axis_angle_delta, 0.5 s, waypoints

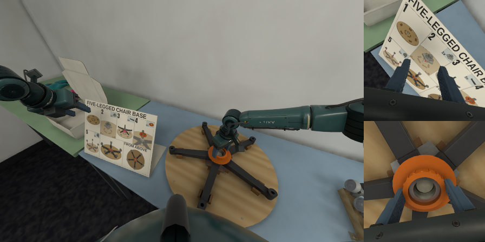R 466 -205 82, 0 1 -100, -46 89 1, 67. L 511 379 307, 61 0 -79, 19 -97 15, 48. Base. Camera 114 -3 579, 77 -3 -64, -4 -100 0

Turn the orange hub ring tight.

right position: 0.1 0.0 -0.1; rotation: 0.00 0.01 -1.00 61.9; gripper: 5.7
left position: 0.0 0.0 -0.1
base: 0.0 0.0 0.0
